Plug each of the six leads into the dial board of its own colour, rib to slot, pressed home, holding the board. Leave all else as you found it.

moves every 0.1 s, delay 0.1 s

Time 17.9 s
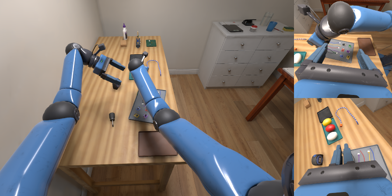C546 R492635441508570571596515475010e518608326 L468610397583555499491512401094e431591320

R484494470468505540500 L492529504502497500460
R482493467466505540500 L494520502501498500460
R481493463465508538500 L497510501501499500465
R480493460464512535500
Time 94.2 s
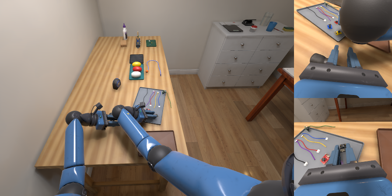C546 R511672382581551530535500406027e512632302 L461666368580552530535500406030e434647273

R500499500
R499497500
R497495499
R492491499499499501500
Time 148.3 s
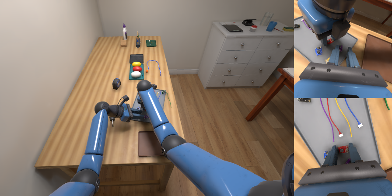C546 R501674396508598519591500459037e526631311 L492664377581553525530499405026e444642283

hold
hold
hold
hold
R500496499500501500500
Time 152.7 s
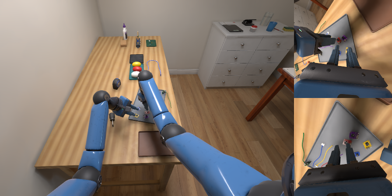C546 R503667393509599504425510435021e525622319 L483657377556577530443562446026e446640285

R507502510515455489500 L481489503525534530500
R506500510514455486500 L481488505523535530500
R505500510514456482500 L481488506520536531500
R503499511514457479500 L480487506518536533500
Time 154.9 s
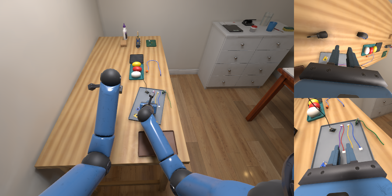C546 R506670405515553584598500483021e533649285 L454633388482585549508451587026e454631296

R501505501
R501503500
hold
hold
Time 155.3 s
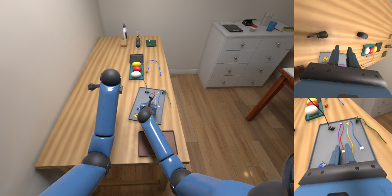C546 R506672406515552584598500482016e533649285 L454633388482585549508452587026e454631296

hold
L500500500
R499500500499500500491
hold
R499500499500500500500
hold
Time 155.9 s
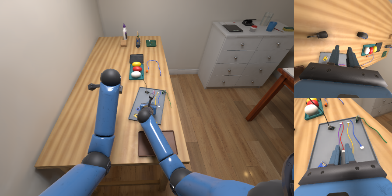C546 R506672406515553583598500482016e533648286 L454634388482585549508451587026e454631296

R500500500
hold
hold
R501500500500500500497
R501500500500500500504
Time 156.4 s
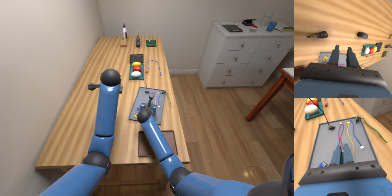C546 R505672406515553584598500482010e533649286 L454634388482585549508451587026e454631296

hold
hold
R500493500
R500485500
R499471501500501501500
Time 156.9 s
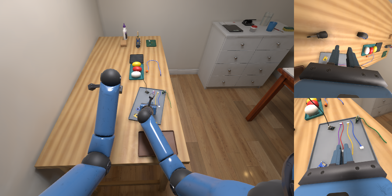C546 R506671406515553584598500483010e533649286 L454634388482585549508452587026e454631296

R497459502500502504500
R492455505497507514500
R486457509495514524500 L500499500501499500503
R478461513492520533500 L500498501506493498500
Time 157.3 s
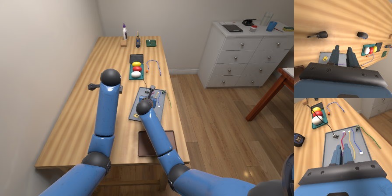C546 R504656407514555582597510477010e531646290 L454633388482585549508451587026e454631296

R472466513490524540500 L500497502514486495500
R471468511488528542500 L500494504524478490500
R471470508486530540500 L501491505533473484500
R470472506485532538500 L502489507538474480500
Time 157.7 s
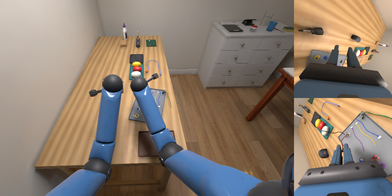C546 R493640412505572569563552442010e522633307 L454632389477575562486435574029e455636290

R470474504483533536500 L502488508540477477500
R471476501482533534500 L502487510541484474500
R472478499481534532500 L502487512541491472500
R472480496478535529500 L503487512539498470500
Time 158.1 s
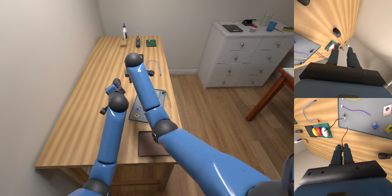C546 R480628414491586550495550414010e516615321 L455627393471539588442420516029e455646275

R472480493476536527500 L504488512536505471500
R474482490474538524500 L503491509528508477500
R475485487472538522500 L503494505518508483500
R477489485471538519500 L502496502509505491500
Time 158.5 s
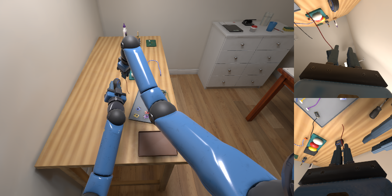C546 R467620412476593527435505424010e513598329 L456622398483500599413452485029e451650267

R481492483470536515500
R486495485475528511500
R490498489482520507500 L500500500
R495500494491511503500
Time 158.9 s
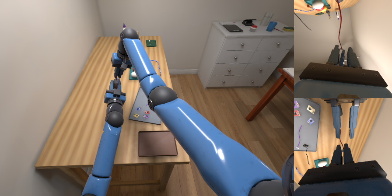C546 R459616405462592504411464474010e513586333 L457621398487493599409461485029e450650266

R499499498497503501500
R500500499
hold
hold
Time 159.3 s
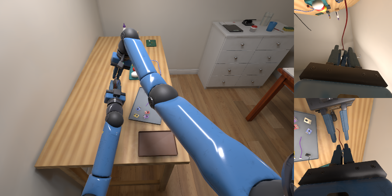C546 R457616403459591499410459486010e513585333 L457621398487493599409460485029e450650266

hold
hold
L497499507499500500495
L495499514499500500491
L496499514
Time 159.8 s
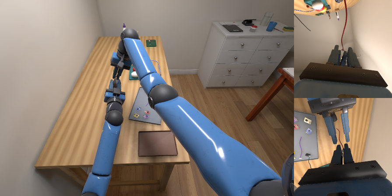C546 R457616403459591500410460485010e513585334 L456621401487494599409460486029e450650267

L498499511500500500495
L499498508
L500498505
hold
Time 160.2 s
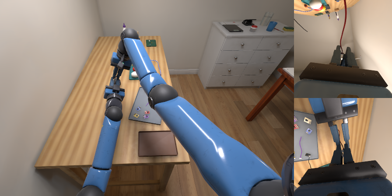C546 R457617403459591500410460485010e513585333 L455620405487494599409460486018e450648271

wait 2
L500500499500500500496
hold
L500499499500500500482
hold
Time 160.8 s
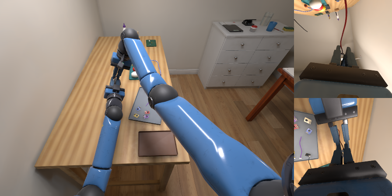C546 R457616403459591500410460485010e513585333 L455621405487494599409460486017e450648272

hold
L500500500
hold
hold
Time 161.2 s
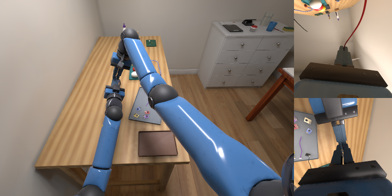C546 R457616403459591500410460485010e513585333 L455621405487494599409460486001e450648272

hold
hold
R500500500500500500511
hold
hold
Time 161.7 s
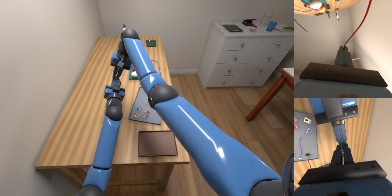C546 R457617403459591500410460485010e513585333 L455620405487494599409460486001e450648272

hold
hold
R501497501
R502494503
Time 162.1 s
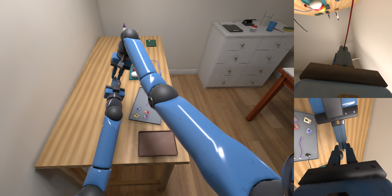C546 R457617403459591500410460485021e513585333 L455621405487494599409460486001e450648272

R504490506500501500500
R507488507499502501508
R513497503494508502500
R521511497487515505500
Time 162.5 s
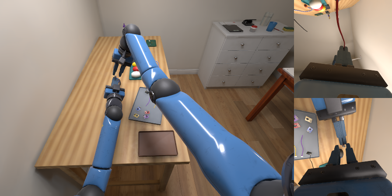C546 R460613406458591499410458489021e514580335 L455620405487494599409460486001e450648272

R528525491481522507500 L502503499498499495500
R535535487476527508500 L506507498495499487500
R537540485474528509500 L512512496491499476500
R537541485473528509500 L518519492486499465500
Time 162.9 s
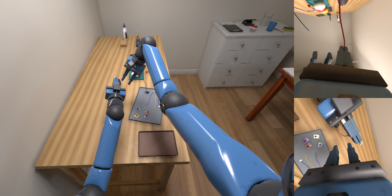C546 R473625402447584489419453534029e524595334 L457623405486502599405473487001e451648272

R536542485473527508500 L523523490482498459500
R535543486473525508500 L525524489480496456500
R534545487474524509500 L525522490480495456500
R534546489474523508500 L524522490479494457500
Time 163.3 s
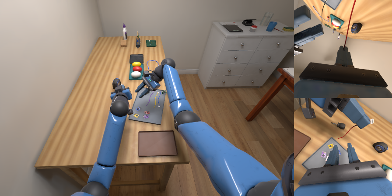C546 R489644396430569482448468579029e538614329 L467633400493536593407531481001e454646275

R531545490476521508500 L523521491477493458500
R525542491478518507500 L523521491475493459500
R516534492484513505500 L522520491474493460500
R507522495492507503500 L521519491473492461500
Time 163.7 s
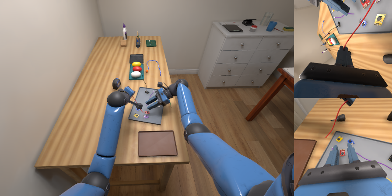C546 R501663391418554483477496597029e549625321 L477642396517564575445569454001e454642281

R502512497497503501500 L520519492471492462500
L519520493470492463500
L518521494469492465500
R499500500 L518521494468494466500
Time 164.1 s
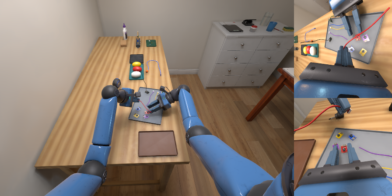C546 R502668390416552485482500598029e551627320 L487651393549573548492558419001e450637289

L516519494469495468500
L514518495471496471500
L511514497477497478500
L506508498484498485500
